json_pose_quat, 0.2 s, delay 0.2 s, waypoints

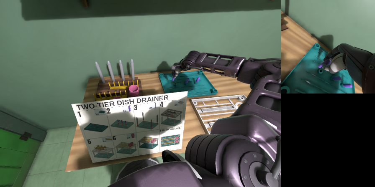R 485 -455 113, 0 0 -100, 93 -37 0, 8, tips 12 27 104, 19 47 105, 5 48 105, -8 36 47, -18 35 42. Base. Camera 118 -36 564, 56 -27 -78, -43 -90 0
{"arm": {"position": [0.485, -0.455, 0.113], "rotation": [0.002, -0.829, -0.559, 0.000], "gripper": 0.008, "thumb": [0.012, 0.027, 0.104], "index": [0.019, 0.047, 0.105], "middle": [0.005, 0.048, 0.105], "ring": [-0.008, 0.036, 0.047], "little": [-0.018, 0.035, 0.042]}, "base": [0.000, 0.000, 0.000]}

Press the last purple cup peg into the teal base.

{"arm": {"position": [0.477, -0.490, 0.081], "rotation": [-0.001, -0.831, -0.556, 0.000], "gripper": 0.000, "thumb": [0.015, 0.044, 0.098], "index": [0.018, 0.037, 0.102], "middle": [0.005, 0.042, 0.102], "ring": [-0.009, 0.036, 0.047], "little": [-0.018, 0.034, 0.043]}}
